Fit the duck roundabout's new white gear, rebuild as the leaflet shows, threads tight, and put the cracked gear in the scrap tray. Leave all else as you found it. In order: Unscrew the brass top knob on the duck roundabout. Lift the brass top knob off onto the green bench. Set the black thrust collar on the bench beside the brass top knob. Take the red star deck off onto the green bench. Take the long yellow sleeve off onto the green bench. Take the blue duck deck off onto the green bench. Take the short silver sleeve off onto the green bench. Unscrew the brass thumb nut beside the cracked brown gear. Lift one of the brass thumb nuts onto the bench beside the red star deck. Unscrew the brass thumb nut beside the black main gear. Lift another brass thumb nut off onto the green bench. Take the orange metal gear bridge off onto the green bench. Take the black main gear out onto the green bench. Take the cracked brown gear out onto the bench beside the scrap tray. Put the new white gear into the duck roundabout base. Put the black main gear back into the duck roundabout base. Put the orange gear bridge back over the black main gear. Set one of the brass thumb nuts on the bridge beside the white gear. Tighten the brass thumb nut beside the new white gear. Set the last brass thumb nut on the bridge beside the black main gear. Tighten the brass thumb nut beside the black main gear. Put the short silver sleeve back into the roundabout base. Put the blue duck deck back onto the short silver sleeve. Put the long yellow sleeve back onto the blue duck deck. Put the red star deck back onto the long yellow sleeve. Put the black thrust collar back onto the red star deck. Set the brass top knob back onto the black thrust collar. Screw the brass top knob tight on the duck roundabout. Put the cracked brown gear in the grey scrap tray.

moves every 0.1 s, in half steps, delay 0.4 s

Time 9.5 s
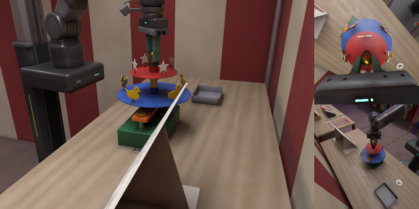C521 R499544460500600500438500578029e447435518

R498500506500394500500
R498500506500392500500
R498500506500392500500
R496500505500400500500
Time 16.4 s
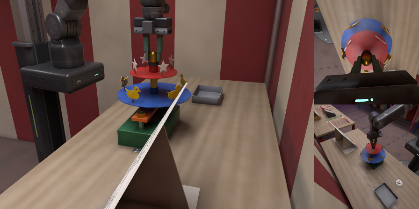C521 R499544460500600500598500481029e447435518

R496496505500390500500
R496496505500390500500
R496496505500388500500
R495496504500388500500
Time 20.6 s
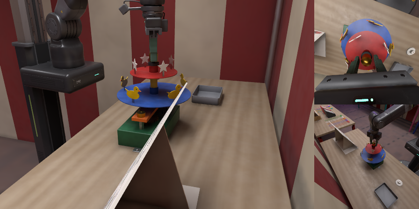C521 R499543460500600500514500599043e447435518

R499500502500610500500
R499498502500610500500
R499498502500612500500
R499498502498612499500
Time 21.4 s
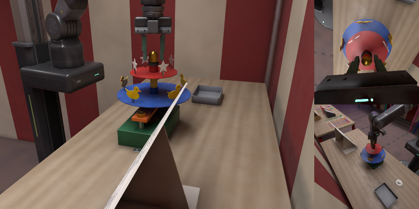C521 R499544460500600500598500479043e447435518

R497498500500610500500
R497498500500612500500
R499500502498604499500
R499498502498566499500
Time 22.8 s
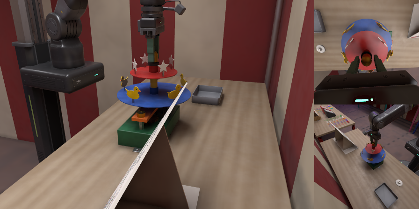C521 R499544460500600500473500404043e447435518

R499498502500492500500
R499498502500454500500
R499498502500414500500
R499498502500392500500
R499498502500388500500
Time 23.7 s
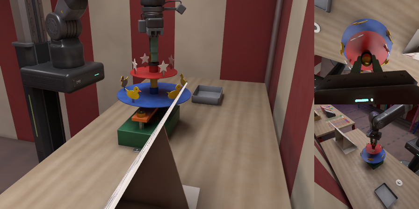C521 R499544460500600500535500406029e447435518

R499496502500390500500
R499496502500388500500
R499496502500388500500
R499496502500388500500
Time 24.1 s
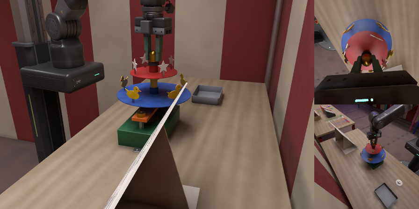C521 R499544460500600500592500462029e447435518

R499496502500388500500
R498496503500388500500
R498494503500388500500
R499494502500388500500
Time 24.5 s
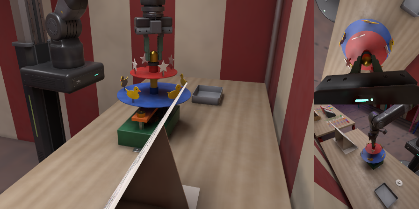C521 R499544460500600500591500541029e447435518

R499494502500388500500
R499494502500388500500
R499494502500390500500
R499494502500390500500
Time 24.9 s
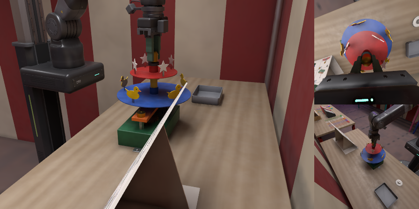C521 R499544460500600500532500595029e447435518

R499494502500388500500
R499494502500388500500
R499494502500388500500
R499494502500388500500
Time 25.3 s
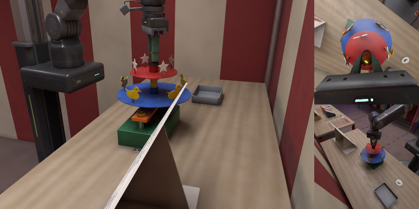C521 R499544460500600500453500588029e447435518

R499492502500388500500
R499492502500388500500
R499492502500388500500
R499492502500396500500
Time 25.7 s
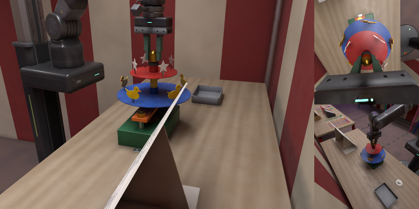C521 R499544460500600500403500525029e447435518

R499492502500434500500
hold
R499492502500496500500
hold
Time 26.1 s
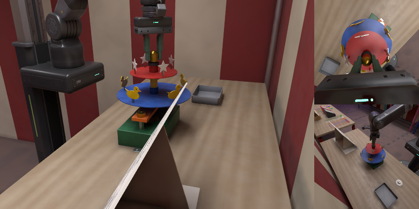C521 R499544460500600500415500447029e447435518

hold
R499492502500500500514
hold
hold
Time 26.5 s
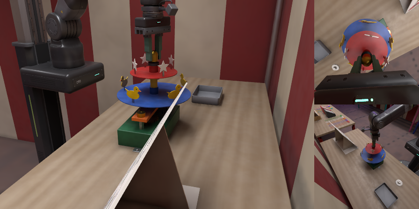C521 R499544460500600500428500431029e447435518

hold
R498502503500508500500
R498502503500546500500
R498500503500586500500
R499498502500608500500
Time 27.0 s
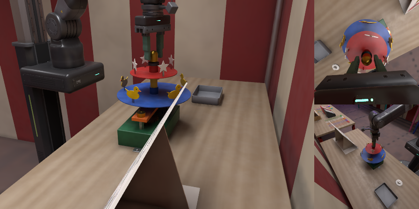C521 R499542460500600500428500431043e446434519

R499500502500612500500
R499500502500612500500
R499500502500610500500
R499498502500610500500
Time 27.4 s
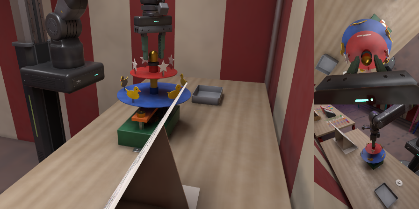C521 R499543460500600500403500477043e446434519

R497498500500612500500
R497498500500612500500
R499500502500612500500
R499500502500612500500
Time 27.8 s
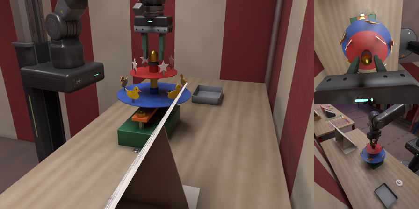C521 R499543460500600500416500555043e447435519

R499498502500612500500
R499498502500610500500
R498498503500610500500
R498500503500612500500
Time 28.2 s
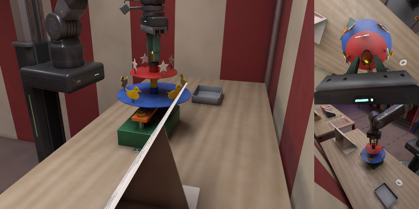C521 R499543460500600500484500599043e447435518

R499500502498612499500
R499500502498612499500
R499498502500612500500
R499498502501612498500
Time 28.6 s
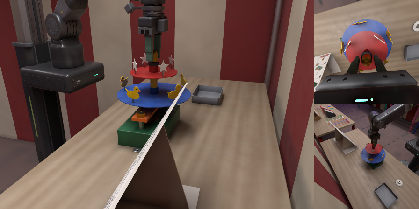C521 R499543460500600500561500579043e447435518

R499498502501610498500
R499498502500610500500
R499498502500612500500
R499500502500612500500
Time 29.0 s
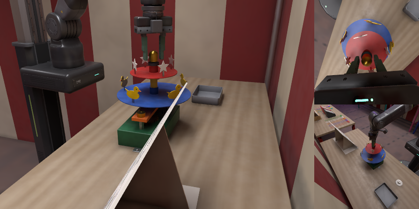C521 R499543460500600500600500509043e447435518

R497500500500612500500
R499500502500612500500
R499498502498612499500
R499498502498610499500
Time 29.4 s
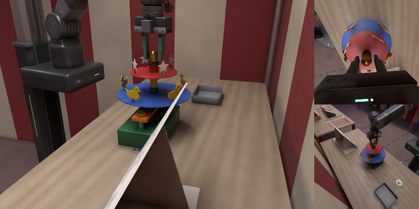C521 R499543460500600500575500434043e447435518

R498498503500604500500
R499500502500566500500
R499500502500524500500
R499498502
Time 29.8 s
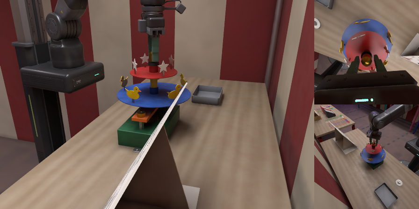C521 R499543460500600500503500400043e447435518

hold
R499498502500500500460
R499498502500500500460
R499498502500500500460
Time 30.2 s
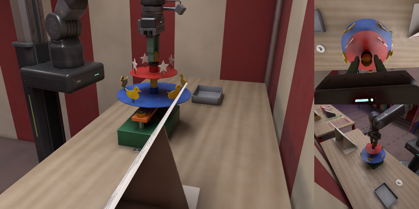C521 R499543460500600500473500404043e447435518

R499498502500500500461
hold
hold
R499498502498492499500
R499498502500454500500
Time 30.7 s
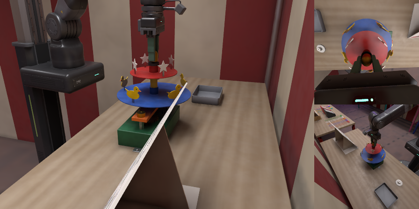C521 R499543460500600500473500404029e447435518

R499498502500414500500
R499498502500394500500
R499498502500388500500
R499498502500388500500
R499498502500388500500
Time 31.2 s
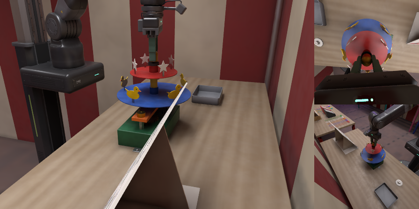C521 R499543460500600500505500400029e447435518

R499498502500388500500
R499498502500388500500
R499496502500388500500
R499496502500388500500
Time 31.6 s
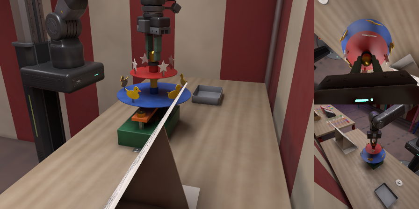C521 R499543460500600500577500436029e447435518

R499496502500390500500
R499496502500390500500
R498496503500388500500
R498496503500388500500
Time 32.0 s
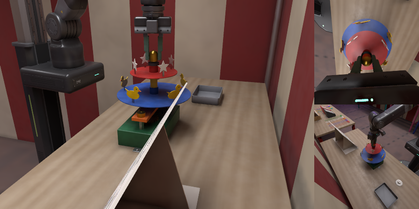C521 R499543460500600500599500512029e447435518

R498496503500388500500
R499496502500388500500
R499496502500388500500
R499496502500388500500
